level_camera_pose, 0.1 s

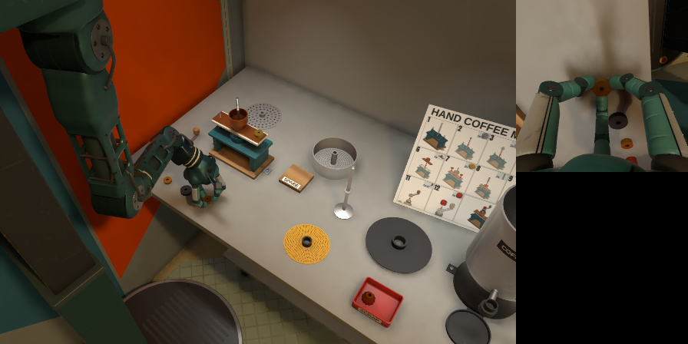R -172 1006 781, 5 100 -9, -99 4 -13, 22, tips 0 -20 153, 17 10 153, -16 9 153. Base. Camera 1774, -2 75 66, 100 2 0
R457752445505600491401504487022t500500500i500500500m500500500 B500500500

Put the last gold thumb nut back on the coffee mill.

R457752445505599491401504487006t500512494i486492492m514492492
